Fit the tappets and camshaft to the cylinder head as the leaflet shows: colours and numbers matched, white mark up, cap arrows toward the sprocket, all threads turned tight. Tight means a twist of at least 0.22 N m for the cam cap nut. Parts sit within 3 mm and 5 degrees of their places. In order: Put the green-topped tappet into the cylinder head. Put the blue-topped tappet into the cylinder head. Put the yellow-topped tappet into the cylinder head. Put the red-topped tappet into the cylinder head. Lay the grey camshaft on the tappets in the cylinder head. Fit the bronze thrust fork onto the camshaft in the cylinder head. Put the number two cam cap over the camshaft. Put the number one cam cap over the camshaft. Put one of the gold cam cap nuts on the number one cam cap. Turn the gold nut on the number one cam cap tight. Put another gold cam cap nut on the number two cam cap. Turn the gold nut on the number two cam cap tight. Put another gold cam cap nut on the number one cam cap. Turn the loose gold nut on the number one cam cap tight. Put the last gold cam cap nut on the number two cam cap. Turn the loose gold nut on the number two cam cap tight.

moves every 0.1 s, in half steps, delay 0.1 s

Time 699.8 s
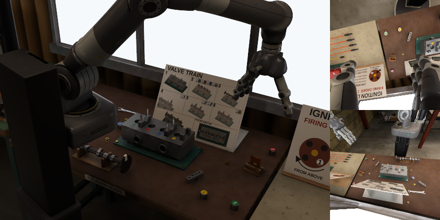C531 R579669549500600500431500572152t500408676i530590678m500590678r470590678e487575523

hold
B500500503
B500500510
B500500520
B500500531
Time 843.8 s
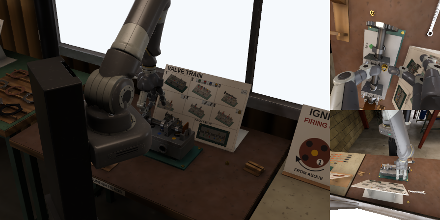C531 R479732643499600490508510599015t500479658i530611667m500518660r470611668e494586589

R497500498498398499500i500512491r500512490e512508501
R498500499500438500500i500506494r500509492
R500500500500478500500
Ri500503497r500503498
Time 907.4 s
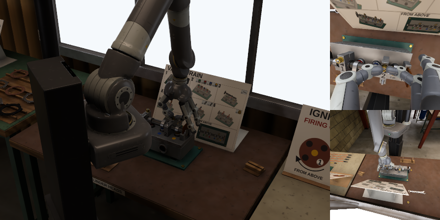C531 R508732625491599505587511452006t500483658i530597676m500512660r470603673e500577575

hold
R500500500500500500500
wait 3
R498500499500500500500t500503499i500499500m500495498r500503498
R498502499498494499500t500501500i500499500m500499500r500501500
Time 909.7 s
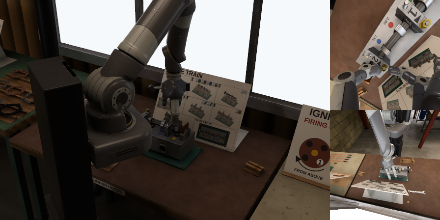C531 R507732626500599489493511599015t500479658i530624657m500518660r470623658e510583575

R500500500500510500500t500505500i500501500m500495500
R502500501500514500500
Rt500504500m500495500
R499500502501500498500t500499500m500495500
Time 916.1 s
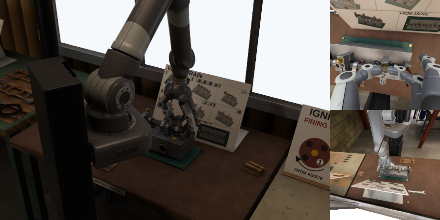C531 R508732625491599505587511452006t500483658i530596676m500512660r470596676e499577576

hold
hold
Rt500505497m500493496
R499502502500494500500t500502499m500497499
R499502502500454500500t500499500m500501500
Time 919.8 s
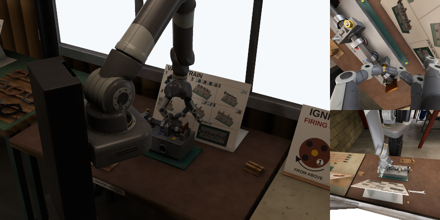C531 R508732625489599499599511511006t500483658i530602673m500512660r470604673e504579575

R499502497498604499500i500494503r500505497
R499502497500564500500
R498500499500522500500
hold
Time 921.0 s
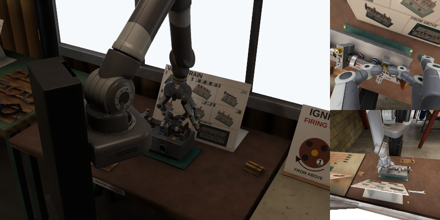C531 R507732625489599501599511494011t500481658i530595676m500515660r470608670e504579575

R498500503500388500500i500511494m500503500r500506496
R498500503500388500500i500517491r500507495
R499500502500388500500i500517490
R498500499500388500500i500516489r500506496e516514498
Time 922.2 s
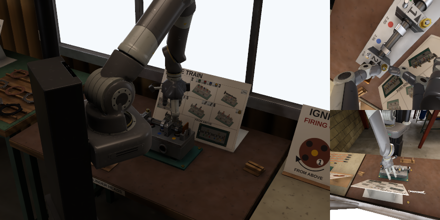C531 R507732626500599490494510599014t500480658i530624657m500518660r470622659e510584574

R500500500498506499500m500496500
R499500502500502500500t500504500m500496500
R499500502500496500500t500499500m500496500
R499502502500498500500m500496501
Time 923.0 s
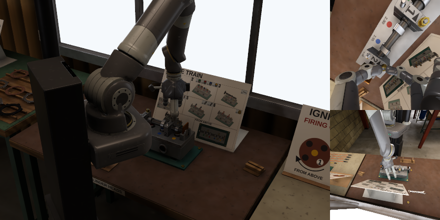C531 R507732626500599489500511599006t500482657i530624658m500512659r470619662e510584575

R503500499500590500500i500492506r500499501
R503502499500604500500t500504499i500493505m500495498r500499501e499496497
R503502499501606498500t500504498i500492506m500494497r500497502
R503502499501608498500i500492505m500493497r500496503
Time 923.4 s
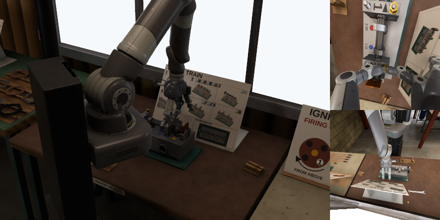C531 R507732626493599492569511572006t500483658i530613666m500512660r470616664e508582575

R502502497500608500500t500505498i500492505r500496503
R502502497500606500500i500492505m500492496r500494504
R499502497500606500500i500492505r500494504
R499502497501606498500i500492504r500495503
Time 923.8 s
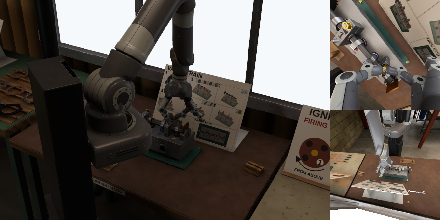C531 R508732625489599499599511508006t500483658i530605671m500512660r470611668e504579575

R499502497501598498500i500494503r500494503
R499502497500560500500i500495502r500494503
R498502499500520500500i500496502r500494503
Rr500493503
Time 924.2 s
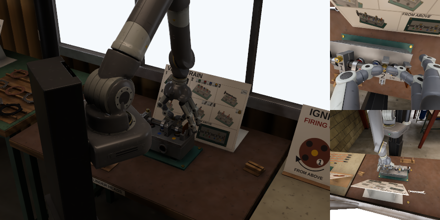C531 R508732625491599505587511452006t500483658i530597675m500512660r470603672e500577576

hold
R500502500498498499500t500504498m500494497
R500502500498500499500t500501499i500501500m500498499r500502499
R500502500500494500500t500499500m500501500r500504498
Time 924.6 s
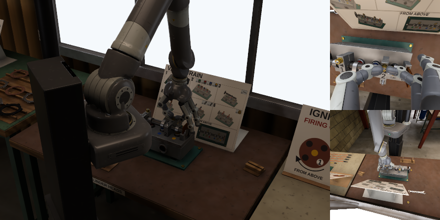C531 R508732625491599505587510451006t500483658i530595676m500512660r470598675e499577576

R500502500500454500500t500498500m500502500
R499500502500412500500t500496500m500504500e536514490
R498500503499392502500t500496500
R501500503499388502500t500498500
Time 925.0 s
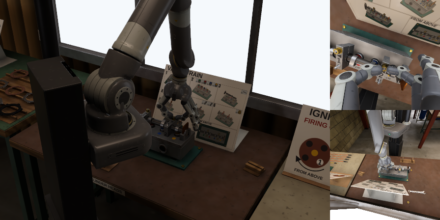C531 R507732625490599501599510494011t500481658i530596676m500515660r470601673e505579575

R501500503500388500500i500502499m500502500r500502499
R499500502500388500500i500514492r500511494
R496500502500388500500i500521487r500517489
R497500501500388500500i500520487r500517488
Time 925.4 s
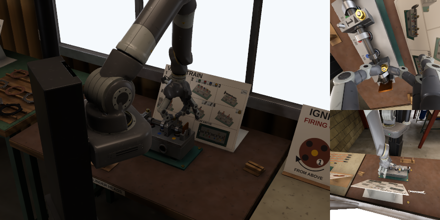C531 R507732626493599493569510572015t500479658i530603672m500517660r470608670e509582575

R499500502500388500500i500514489r500512491
R497500501498396499500i500509493r500508494
R498500499498436499500i500506495
Rr500502498
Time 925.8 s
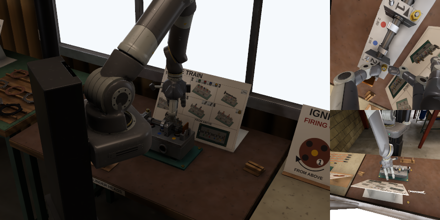C531 R507732626501599490495511599015t500479658i530624658m500517660r470624658e510584575

R500500500500498500500i500501499
hold
Rr500504497
R500500500500502500500t500504500m500496500r500504497
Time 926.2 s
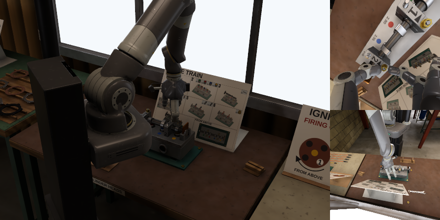C531 R507732626501599490493510599015t500479658i530623659m500517660r470621660e510584575

R500500500500508500500t500505500
R500500500500512500500m500496500e507504497
R500500500500504500500t500501500m500495500
Rt500499500
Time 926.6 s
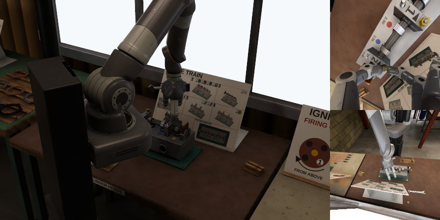C531 R507732626500599489498511599007t500483658i530623659m500513660r470623658e511584575

Rm500495500
R500500500500502500500t500502499m500498499r500501499
R500500500500508500500t500504498i500499501m500497497r500498501
R501502498500518500500i500496503r500496503
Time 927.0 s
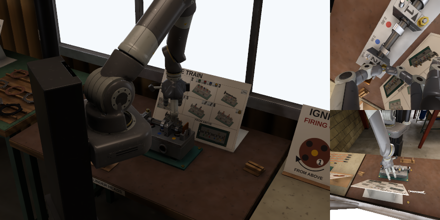C531 R507732626500599489500511599006t500482658i530623659m500511660r470622660e511584575

R503502499500552500500t500505499i500495504m500496498r500496503
R503500499500588500500t500505499i500495504m500494498r500498502
R503500499500604500500t500505498i500492506m500493497r500499501
R504502498500606500500i500492506m500492496r500499501
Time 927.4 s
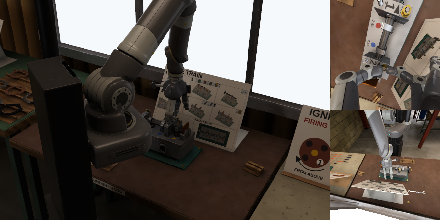C531 R507732626495599490546511588006t500483658i530617663m500512660r470614666e509583575

R502502497500606500500t500505497i500492506r500497502
R502502497500606500500t500506497i500493505m500491495r500496503
R501502496500606500500r500496503
R501502496501604498500i500498501r500496503
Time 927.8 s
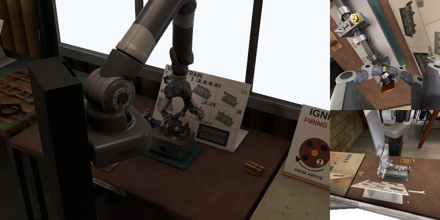C531 R508732625489599498598511517006t500483658i530607671m500512660r470611668e506580575

R498502496499604497500
R498502496498598499500i500499500e472488505
R499502497500560500500i500497502
Ri500495503
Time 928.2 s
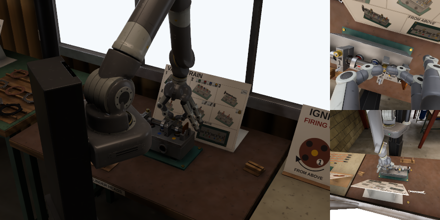C531 R508732625491599505588510453006t500483658i530605671m500512660r470608670e501577575

hold
Ri500498501
R498502499500500500500t500504498m500493497
Rt500501499m500498499
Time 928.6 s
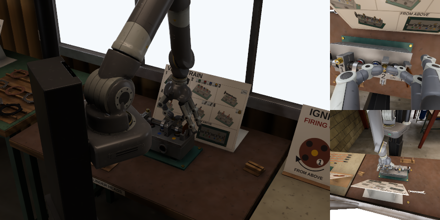C531 R508732625491599505587510452006t500483658i530602674m500512660r470608670e500577575

R498502499500494500500t500499500i500501499m500501500
R497502501500454500500t500498500m500502500
R499502502499410502500t500496500m500504500
R501500503499392502500i500501500m500503500
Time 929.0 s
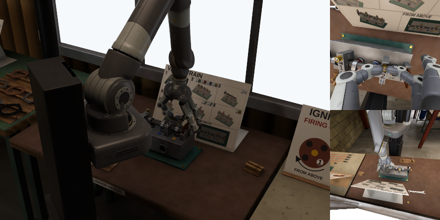C531 R507732625490599503596510473009t500482658i530602673m500514660r470608670e504579575

R499500504500388500500m500503500
R498500503500388500500t500499500i500506497r500505497
R499500502500388500500i500512492r500508495
R499500502500388500500i500510493m500501500r500506495
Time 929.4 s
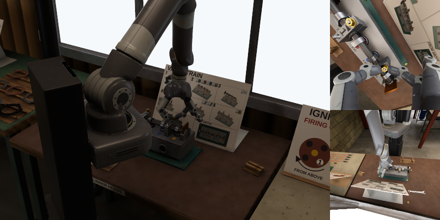C531 R507732626492599493576510564015t500479658i530609670m500517660r470611668e509582574

R497500501498388499500i500506495r500511492
R497500501500388500500i500511491r500511491
R497500501500396500500i500513490e511508498
R498500499498436499500r500505496
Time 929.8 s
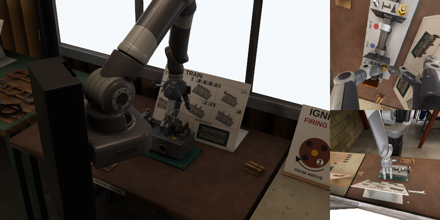C531 R507732626499599490512510599015t500479658i530615665m500518660r470621660e511584574

R500500500i500505495r500502498
Ri500503498r500501499
hold
Rt500504500m500496500
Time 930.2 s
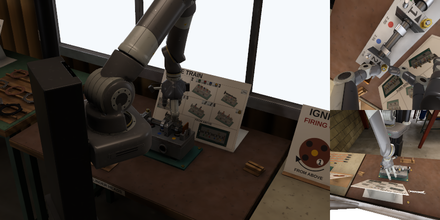C531 R507732626501599489494511599015t500479658i530624657m500518660r470622659e511584575

R500500500500506500500t500505500m500495500
R502500501500508500500t500505500m500495500
Rt500504500m500495500
R502500501502498501500t500499500m500495500
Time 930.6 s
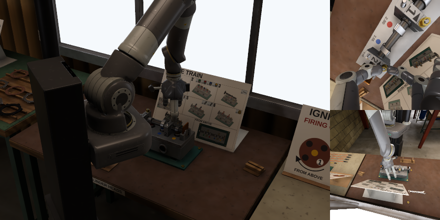C531 R507732626501599489497511599007t500483658i530625657m500513660r470622659e511584575

Rt500500499m500499499
R500502500500502500500t500502498i500497503m500496497r500501499
R500502500500508500500t500503498i500493506r500498502
R500500500500518500500t500504499i500493506m500496498r500496503
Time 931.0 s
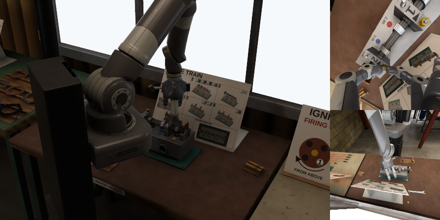C531 R507732626500599489499511599006t500482658i530622659m500512660r470621660e511584574

R502500501500554500500r500496503
R503500499500588500500i500495504
R503500499500604500500t500504498i500494504m500495497r500499500
R503502499500606500500
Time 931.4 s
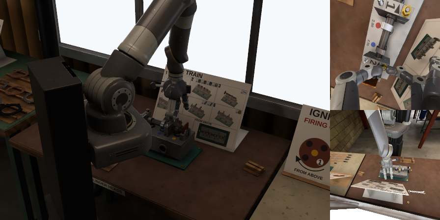C531 R507732626495599490545511589006t500483658i530616664m500512660r470613667e510583575

R502502497500606500500t500505498i500494504m500493497r500501499
R502500497500606500500i500492505r500501499
R501500496500606500500t500506497i500492505m500492496r500501499e484486499
R499502497501606498500i500492505r500501500
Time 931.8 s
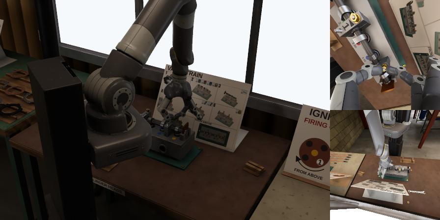C531 R508732625489599498598511518006t500483658i530606670m500512660r470607671e506580574

R499502497498606499500i500492504r500501499
R498502496498598499500
R499502497500560500500i500495502m500491496r500499501
Ri500495502r500495503
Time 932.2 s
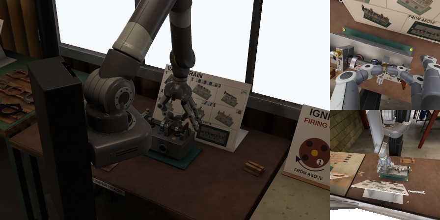C531 R508732625491599505589510455006t500483658i530599674m500512660r470608670e500577576

hold
Rr500498501
Rt500504498m500493497
R498502499500500500500t500501499i500501500m500498499
